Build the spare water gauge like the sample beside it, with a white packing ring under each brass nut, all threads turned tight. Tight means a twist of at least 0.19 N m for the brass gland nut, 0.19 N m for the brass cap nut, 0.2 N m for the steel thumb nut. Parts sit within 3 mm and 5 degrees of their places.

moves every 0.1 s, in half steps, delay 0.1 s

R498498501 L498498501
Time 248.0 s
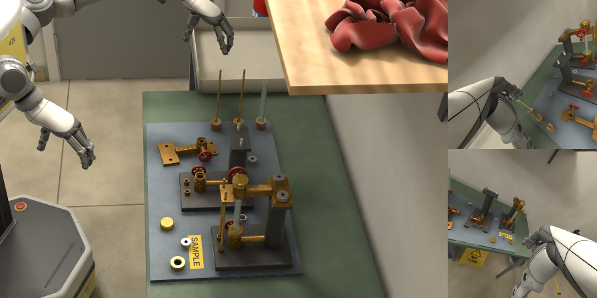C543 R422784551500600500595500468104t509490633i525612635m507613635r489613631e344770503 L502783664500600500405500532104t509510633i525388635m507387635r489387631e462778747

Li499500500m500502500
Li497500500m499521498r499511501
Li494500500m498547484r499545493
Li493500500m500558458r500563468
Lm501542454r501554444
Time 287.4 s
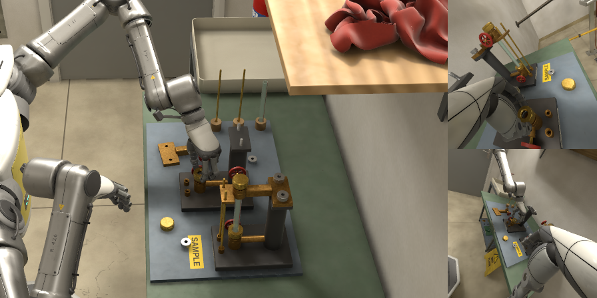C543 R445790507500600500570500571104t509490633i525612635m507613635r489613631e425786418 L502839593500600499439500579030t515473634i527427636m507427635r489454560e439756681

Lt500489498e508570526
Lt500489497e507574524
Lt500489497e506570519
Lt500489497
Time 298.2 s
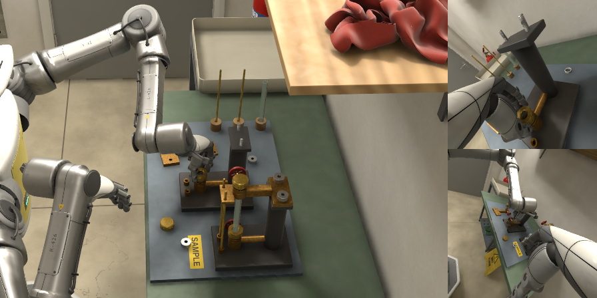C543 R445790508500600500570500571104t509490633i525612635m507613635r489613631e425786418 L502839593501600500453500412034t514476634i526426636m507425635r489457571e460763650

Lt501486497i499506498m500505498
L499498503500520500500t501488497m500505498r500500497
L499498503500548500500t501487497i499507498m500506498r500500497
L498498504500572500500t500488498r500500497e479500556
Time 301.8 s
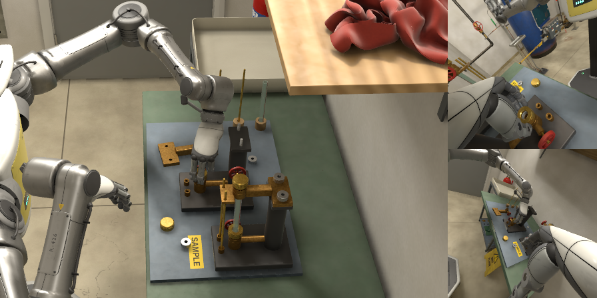C543 R445790508500600500570500571104t509490633i525612635m507613635r489613631e425786418 L502839593500600500517500599035t514476634i526425635m507425635r489453560e449778679

Lt500501500i500498500m500498500
L497498502t499504500i500495500m500495500r500501501
Lt499504500r500502505
Lt500502500r500501506
Li499498500r500501506
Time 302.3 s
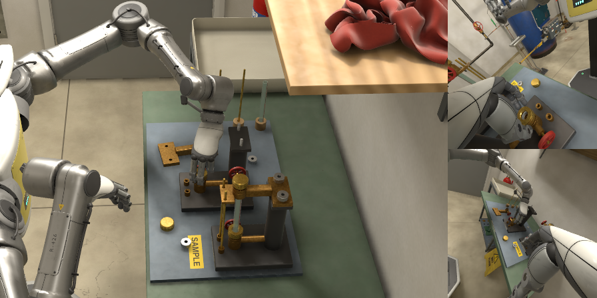C543 R445790508500600500570500571104t509490633i525612635m507613635r489613631e425786418 L502839593500600500517500599043t514479634i526421635m507420635r489455563e449778679

Lr500501505
Lr500502504
L498498501500482500500r500501503
L498500501500456500500
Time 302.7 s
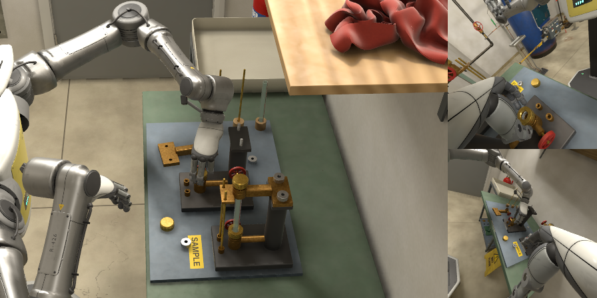C543 R445790507500600500570500571104t509490633i525612635m507613635r489613631e425786418 L502839593500600500515500599044t514479634i525419635m507420635r489456570e449778679

L498500504500436500500r500500501
L498498504501426497500e464434518
L497498502501422497500
L496496500499424498500e477440497
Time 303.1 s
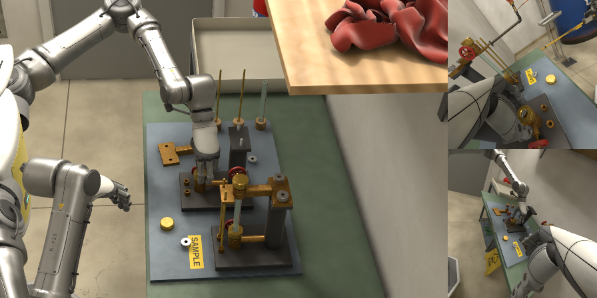C543 R445790508500600500570500571104t509490633i525612635m507613635r489613631e425786418 L502839593500600501467499594044t514479634i525419635m507420635r489457571e443770683

L496498500497428499500e487468498
L496500500499424498500
L496500500499412498500
L497498499498402497500
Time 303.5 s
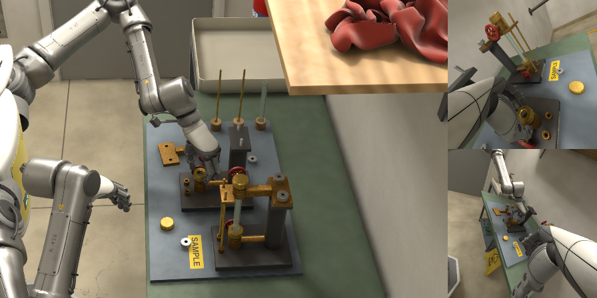C543 R445790507500600500570500571104t509490633i525612635m507613635r489613631e425786418 L501839593499600501420499560044t514479634i525419635m507420635r489457571e440762684

L499498498499398498500e540504454
L499498498500398500500
L497498499502398499500
L498498501502398499500e550484407
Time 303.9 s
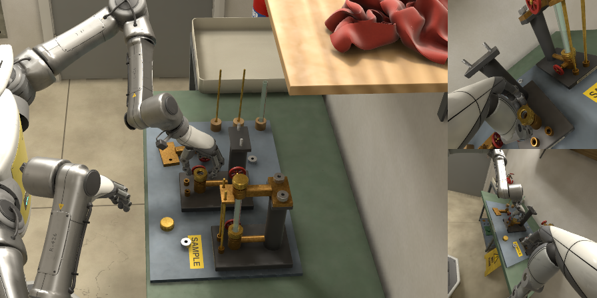C543 R445790508500600500570500571104t509490633i525612635m507613635r489613631e425786418 L502839593500600499401500489044t514479634i525419635m507420635r489457571e447764675

L498498501503398501500
L497498502503402501500
L496498500503416501500e530494420
L496500500504436502500
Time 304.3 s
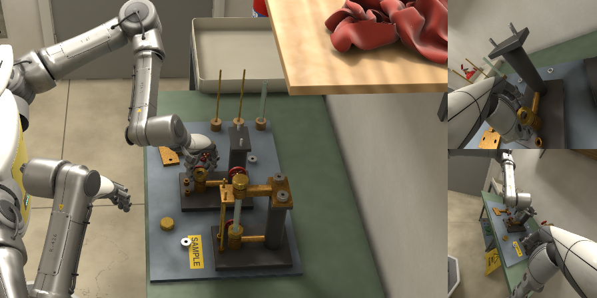C543 R445790507500600500570500571104t509490633i525612635m507613635r489613631e425786418 L502839593501600499434500425044t514479634i525419635m507420635r489457571e457762657

L496498500501466502500
L497498502501490502500
hold
hold
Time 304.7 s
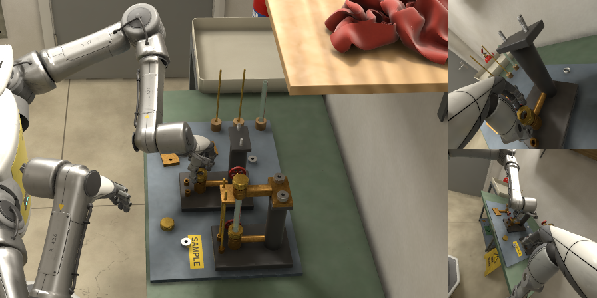C543 R445790508500600500570500571104t509490633i525612635m507613635r489613631e425786418 L502839593500600500452500412044t514479634i525419635m507420635r489457571e459761650

hold
hold
L497500502
hold
hold
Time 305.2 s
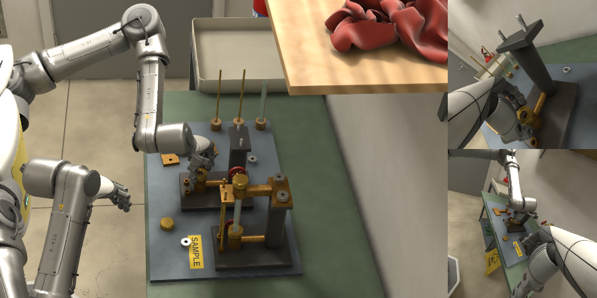C543 R445790507500600500570500571104t509490633i525612635m507613635r489613631e425786418 L502839593500600500452500412044t514479634i525419635m507420635r489457571e460761650

Lt500499500
Lt501496500i500504500m500503500
Lt501495500m500504500
Lt501495500i500505500
Lt501496500i500504500m500504500
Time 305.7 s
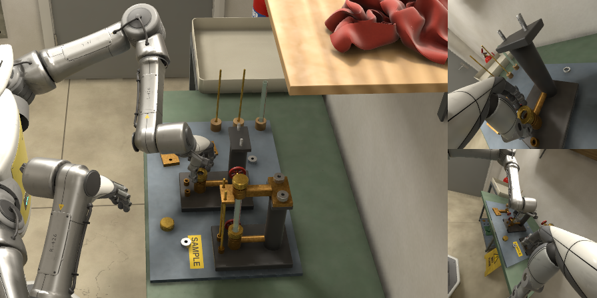C543 R445790507500600500570500571104t509490633i525612635m507613635r489613631e425786418 L502839593500600500452500412037t514476634i525423635m507423635r489457571e460762650

Lt500501500i500504500m500504500
Li500501500m500504501
Lt500498500m500499500
Lt501492499i500503499m500501499r500500499
Lt501489498i500504499m500503498r500500497
Lt500492498m500503499
L499498503500520500500t500492498i499504499r500500497
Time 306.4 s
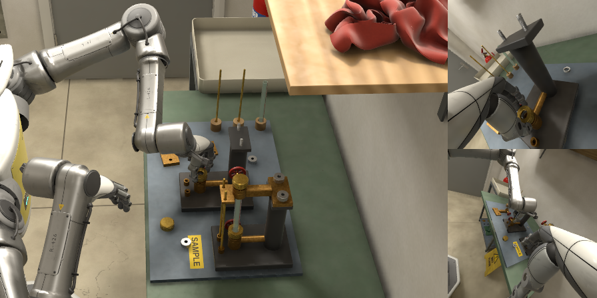C543 R445790507500600500570500571104t509490633i525612635m507613635r489613631e425786418 L501839593500600500452500412032t515474634i526425635m507426635r489457569e460762650

L499498503500548500500t500492498m500503499r500500497
L499498503499572498500t500492498i499505499r500500497
L498498504499590498500t500491498m500504499r500500497e469506578
L497498502500600500500t500489498r500499497
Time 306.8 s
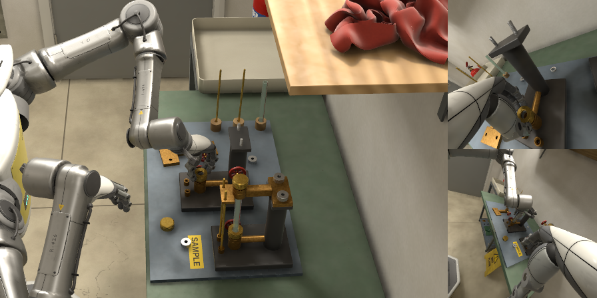C543 R445790507500600500570500571104t509490633i525612635m507613635r489613631e425786418 L502839593500600500427500432032t515474634i525426635m506426635r489457566e457762657

L498498501498604501500t500487498i500505499m500505499r500499497e454518593
L498498501497604499500t500488498r500499497
L497498502497604499500t500488498r500499498e449514580
L497498502497604499500t500488497r500499498
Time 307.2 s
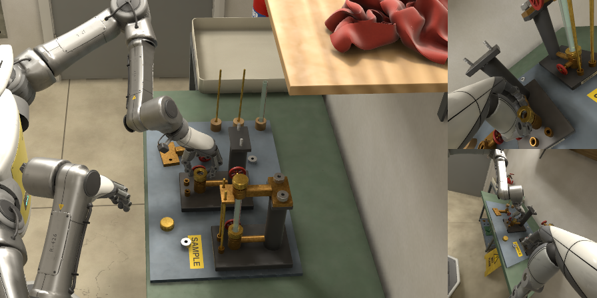C543 R445790508500600500570500571104t509490633i525612635m507613635r489613631e425786418 L502839593500600501400500501031t515473634i526426635m506426635r489455562e448765675

L498500501498602501500t500488497i499506499r500498499
L498500501498592501500t500489497e479466507
L498498501497576499500t500489497e489450485
L499498503497566499500t500489497e501470481
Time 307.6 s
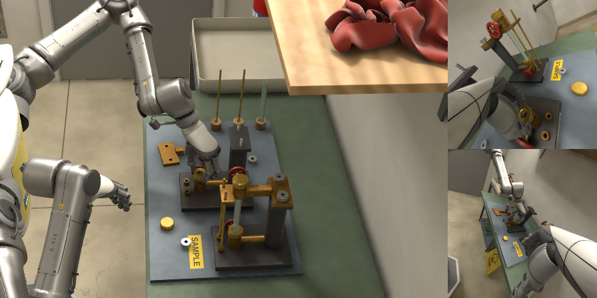C543 R445790508500600500570500571104t509490633i525612635m507613635r489613631e425786418 L501840593500600501428499569030t515473634i526426635m506426635r489454560e440762683

L501498502500566500500t500488497e514532501
L500498500500572500500t500488497e530592513
L498498501500578500500t500488498
L497498502500576500500t500487498i499505499
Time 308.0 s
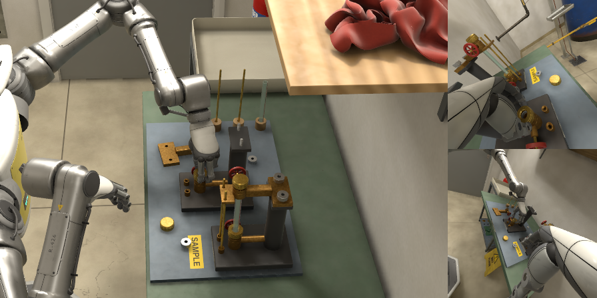C543 R445790507500600500570500571104t509490633i525612635m507613635r489613631e425786418 L502840593501600500471500596031t515473634i526427635m506427635r489453560e442767683

L497498499501568502500t500488497
L497498499501542502500t500488497
L496498500501516502500t500488497
L497496502t500487497
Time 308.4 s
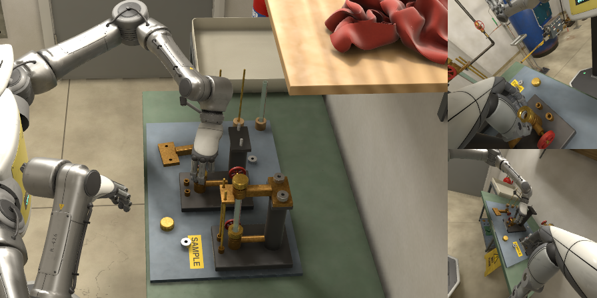C543 R445790508500600500570500571104t509490633i525612635m507613635r489613631e425786418 L502840593501600500517500599031t515474634i526427635m506427635r489453560e449778680

Lt500487497
L497498502500500500500t500490498i499504499m500503499
Lt500496499i500502499m500501499
Lt500501500i500499500m500499500
L498496501
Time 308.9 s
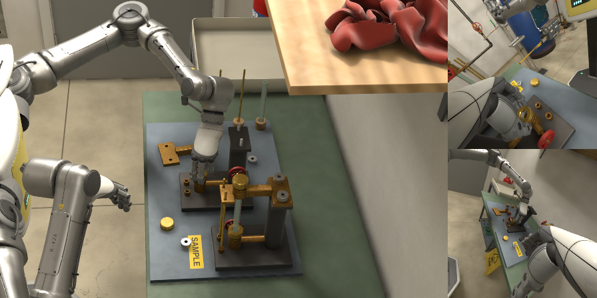C543 R445790508500600500570500571104t509490633i525612635m507613635r489613631e425786418 L502840593500600500518500598032t515474634i526426635m506426635r489453560e449778679

Lt500501500i500499500m500499500
Li500499500m500499500
Lt500502500i500497500m500497500
Lt499505500i500495500m500495500r500501503
Lt499504500i500495500r500502506
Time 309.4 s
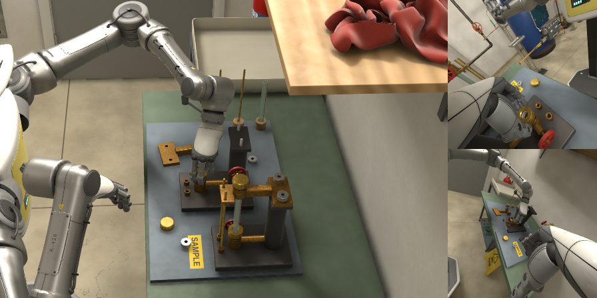C543 R445790508500600500570500571104t509490633i525612635m507613635r489613631e425786418 L502839593500600500518500598037t514476634i526424635m506423635r489453561e449778679

Lt500502500r500503507
Lr500502507
hold
L497498502500498500500r500500503
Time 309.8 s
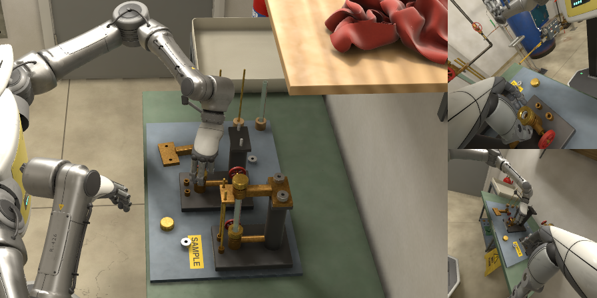C543 R445790508500600500570500571104t509490633i525612635m507613635r489613631e425786418 L502839593500600500518500598044t514479634i526420635m506420635r489457569e449778679

L497500502500476500500
L498500501500448500500
L498498504499430498500
L498498504501424497500e466430513
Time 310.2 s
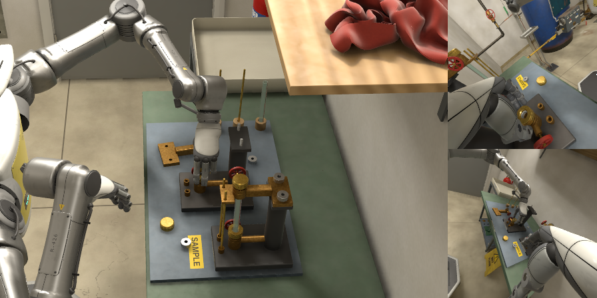C543 R445790508500600500570500571104t509490633i525612635m507613635r489613631e425786418 L502840593500600500492499600044t514479634i526419635m506420635r489456571e446776682

L497498502499424498500
L497496499499426498500e480440493
L496498500499430498500
L493500500499424498500
